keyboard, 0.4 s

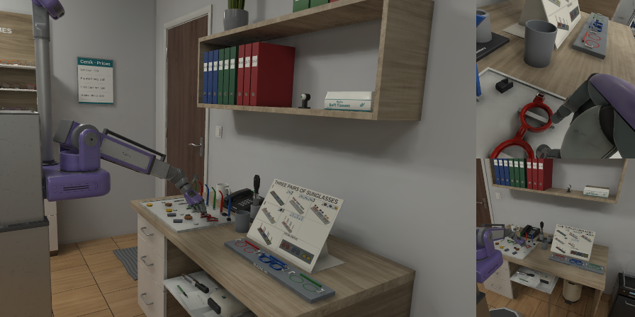R -156 567 1807, 35 91 23, 55 0 -83, 14, tips 15 24 122, 15 71 123, 6 36 87, -9 31 78, -18 32 70. Base. Camera 618, 1 15 99, 100 -4 0

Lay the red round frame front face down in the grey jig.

> d5 f3 w3
